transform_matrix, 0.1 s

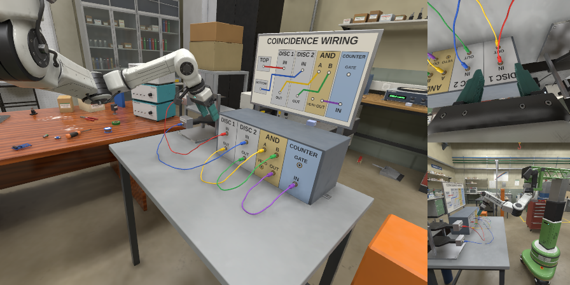R 895 -75 226, 50 -16 -85, 31 95 1, 60. Base. Camera 187 -531 457, 79 48 -39, 54 -84 5
matrix: -0.810 0.308 0.499 0.895 0.266 0.951 -0.156 -0.075 -0.523 0.006 -0.852 0.226; gripper: 0.060
base: 0.000 0.000 0.000

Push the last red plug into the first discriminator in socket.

matrix: -0.813 0.309 0.494 0.860 0.266 0.951 -0.156 -0.063 -0.518 0.005 -0.855 0.259
